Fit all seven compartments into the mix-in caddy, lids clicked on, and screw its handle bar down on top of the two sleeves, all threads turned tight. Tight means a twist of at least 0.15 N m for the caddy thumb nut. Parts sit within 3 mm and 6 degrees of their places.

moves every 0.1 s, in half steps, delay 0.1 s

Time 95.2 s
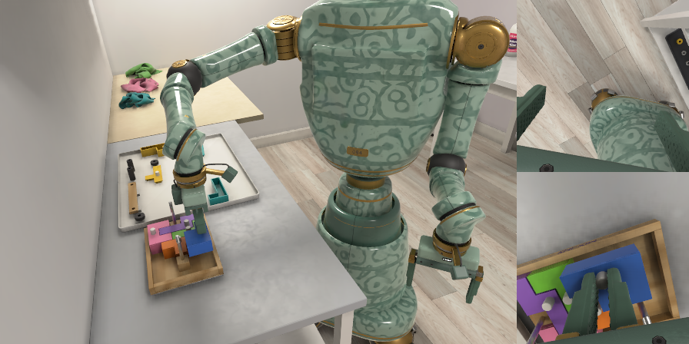C530 R456633417501600500520500402011e447564487 L588668393499600500411499546110e614627459

R500506500
R500506500
R502510501
R502510501
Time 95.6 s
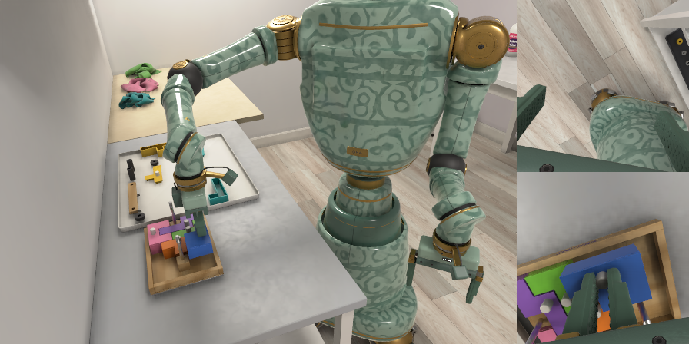C530 R456635417500600501520501402011e448565486 L588668393499600500411500546110e614627459

R502508501
R500506500
R500508500
R499510502
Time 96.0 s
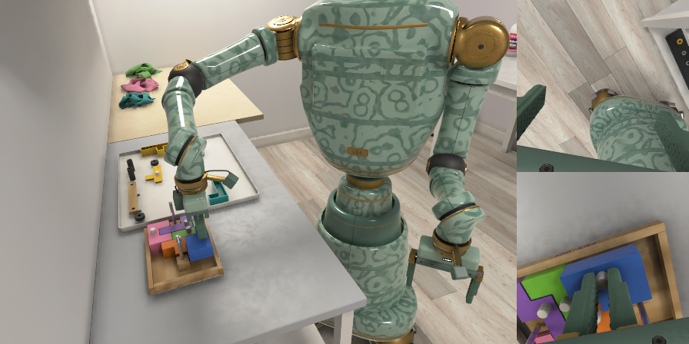C530 R456637417500600501520501402011e448566486 L588668393499600500411500546110e614627459

R501508503
R502506501
R500508500
R500510500
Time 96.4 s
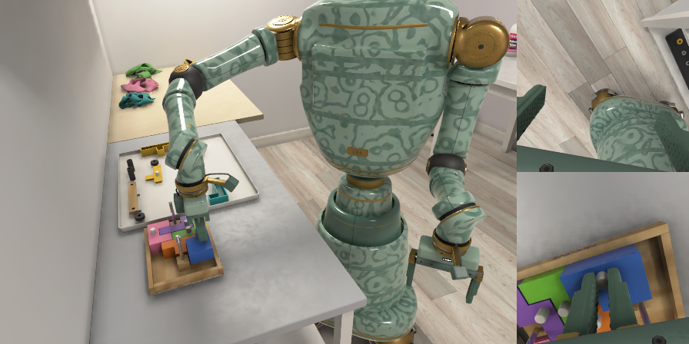C530 R456639417500600501520501402011e448567486 L588668393499600500411500546110e614627459

R500510500
R502508501
R501508503
R499506502
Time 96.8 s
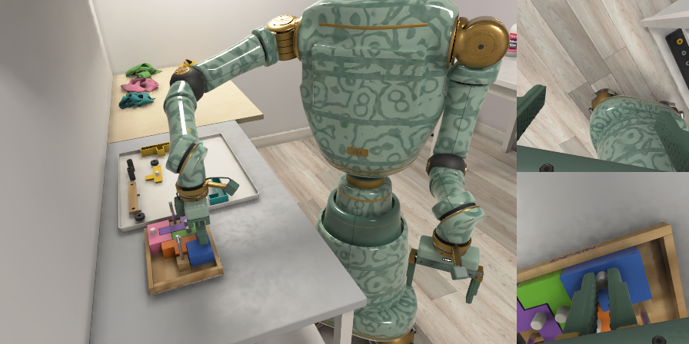C530 R456641417500600501520501402011e449568486 L588668393499600500411500546110e614627459

R500506500
hold
hold
hold
R502500501500500500510
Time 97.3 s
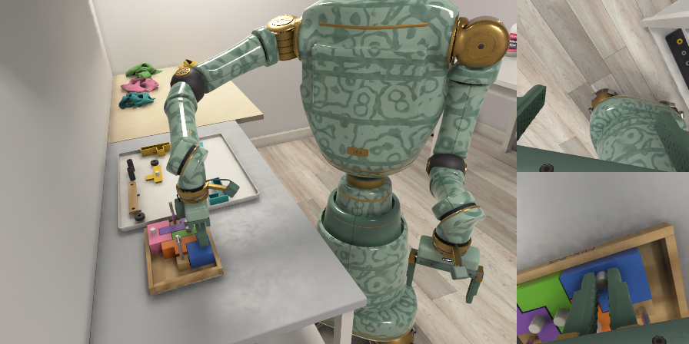C530 R456642417500600501520501402011e449569485 L588668393499600500411499546110e614627459

R502500501500500500509
R499500502
hold
hold
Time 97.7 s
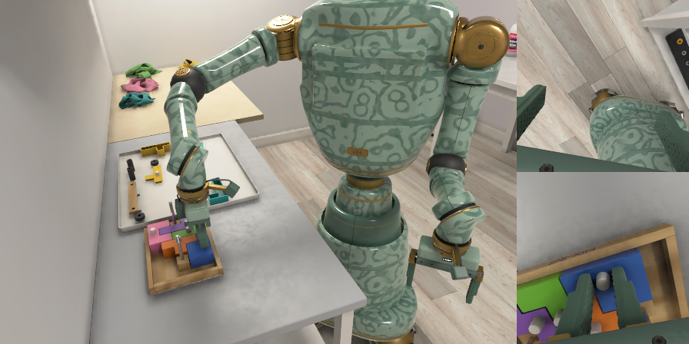C530 R456642417500600501520501402020e449569486 L588668393499600500411500546110e614627459

hold
R500480500
R501462503e493488507
R498456513500502500500
R496462531500504500500
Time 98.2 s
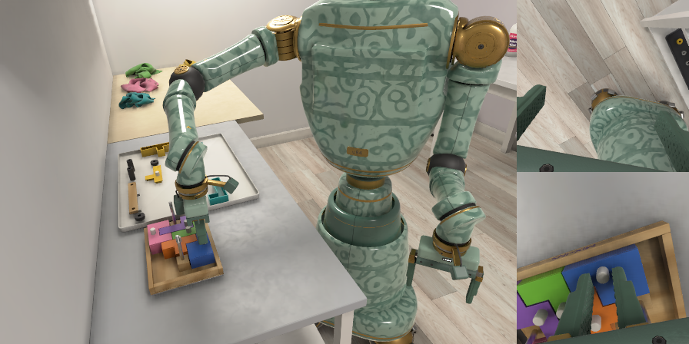C530 R456638417500600501520501402020e448567486 L588668393499600500411499546110e614627459

R491472557500508500500
R488484583500510500504
R485494603500512500500
R485500614500514500506
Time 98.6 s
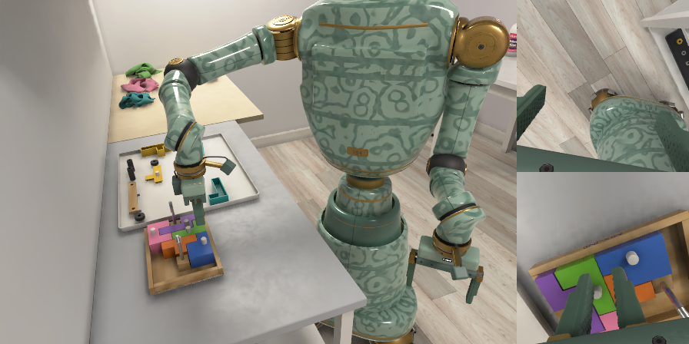C530 R454632428500600500515500401020e442564498 L588668393499600500411499546110e614627459

R485502617500516500500
R485506617503516499508
R484508616503516499500
R484508616501514498500
